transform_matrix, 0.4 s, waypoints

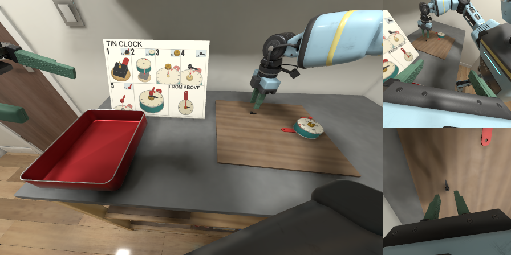R 569 -417 925, 0 1 -100, -96 27 0, 34. L 452 134 1142, -17 -90 -41, -98 19 -2, 110. Base. Camera 215 -24 1237, 67 -21 -71, -30 -95 0
right matrix: -0.268 -0.963 0.003 0.569 -0.963 0.268 0.009 -0.417 -0.009 0.000 -1.000 0.925; gripper: 0.034
left matrix: -0.094 -0.981 -0.169 0.452 -0.398 0.193 -0.897 0.134 0.912 -0.017 -0.409 1.142; gripper: 0.110
base: 0.000 0.000 0.000

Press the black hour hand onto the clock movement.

right matrix: -0.270 -0.963 0.001 0.569 -0.963 0.270 0.008 -0.418 -0.008 0.001 -1.000 0.920
left matrix: -0.094 -0.981 -0.169 0.452 -0.398 0.193 -0.897 0.135 0.913 -0.017 -0.409 1.142
